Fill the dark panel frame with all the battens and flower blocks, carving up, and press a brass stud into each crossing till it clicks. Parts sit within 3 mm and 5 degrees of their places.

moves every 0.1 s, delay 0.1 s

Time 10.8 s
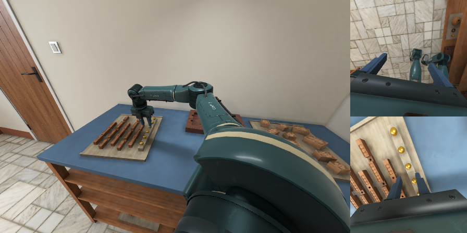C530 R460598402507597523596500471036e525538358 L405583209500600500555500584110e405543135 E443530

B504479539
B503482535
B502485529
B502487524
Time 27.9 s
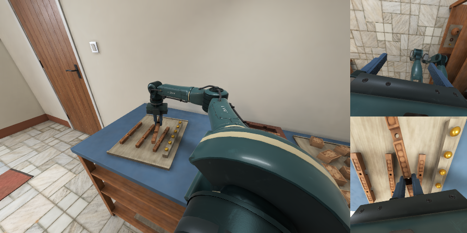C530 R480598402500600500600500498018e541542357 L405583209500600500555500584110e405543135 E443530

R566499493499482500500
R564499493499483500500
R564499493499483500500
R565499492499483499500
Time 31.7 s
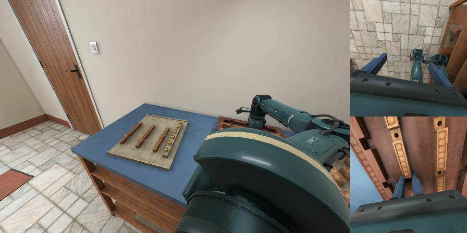C530 R606611387501600499540500591018e598550313 L405583209500600500555500584110e405542135 E443530

hold
hold
R500501500500500501510
R500501500500500501507
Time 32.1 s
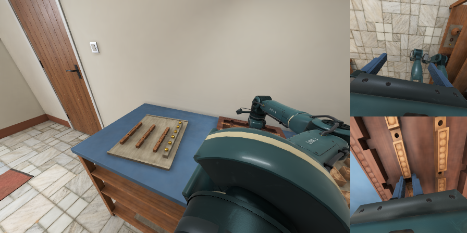C530 R606612387501600499540500591018e598550313 L405583209500600500555500584110e405542135 E443530

hold
hold
R500498500
R500491500
R500483500
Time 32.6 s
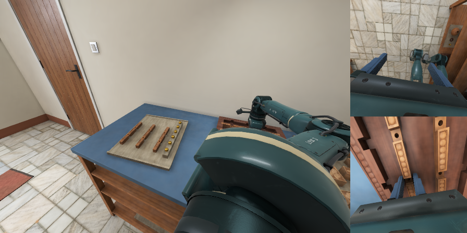C530 R606612387500600500540500591025e598550313 L405583209500600500555500584110e405542135 E443530

R500475500
R499472500500500500511
R490478500500503500500e501494497
R477485500500508500500e501498497
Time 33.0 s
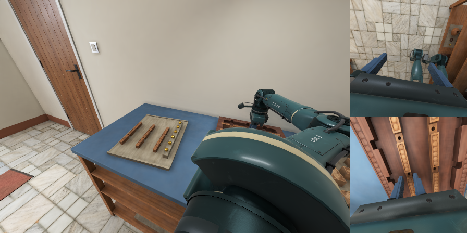C530 R606602387500600500540500591025e598546312 L405583209500600500555500584110e405542135 E443530

R460490500500514500500e500501500
R446492500500519500500e498502505
R438494500500521500500
R437496500500522500500
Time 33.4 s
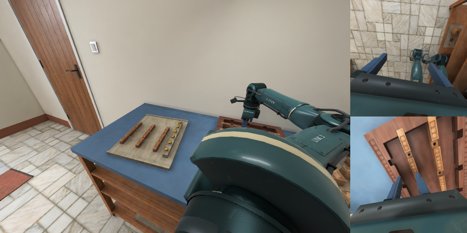C530 R590597388500600500557500582036e598546312 L405583209500600500555500584110e405542136 E443530

R436497500500522500500e491500518
R435498500500522500500e488501522
R435499500500522500500e485500525
R436499500499523500500e481499529
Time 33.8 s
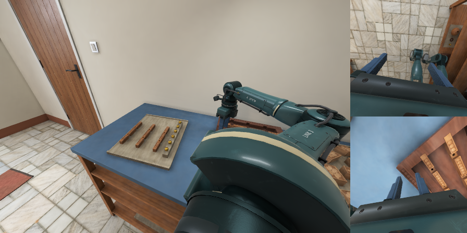C530 R562595388500600501580499560036e595545319 L405582209500600500555500584110e405542135 E443530

R437500500499523501500
R436501500500522500500
R436501500500522500500
R436501500500522500500
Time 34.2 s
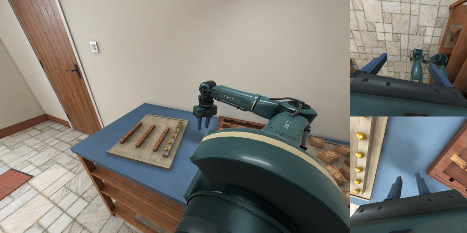C530 R535595388500600500595500531036e586544332 L405582209500600500555500584110e405542135 E443530

R436502500500523501500
R436504500501523500500
R438505501501521500500
R441506501500520500500
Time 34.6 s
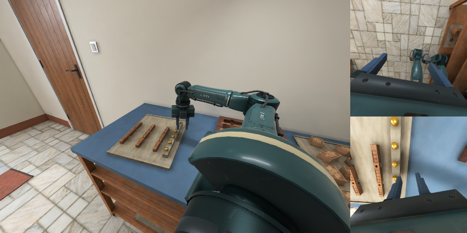C530 R507596388500600500600500498036e570543346 L405582209500600500555500584110e405542135 E443530

R451507500500517501500
R462508500500513501500e470497512 Le500501500
R478509500500508500500
R489509500500504500500
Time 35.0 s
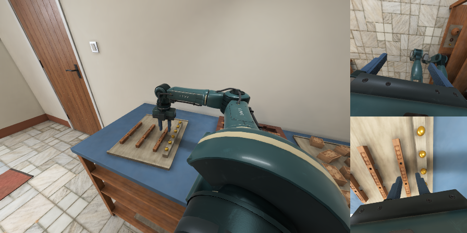C530 R486599388500600499596500474036e553543354 L405583209500600500555500584110e405543136 E443530

R497506500
hold
R500500500
hold
hold
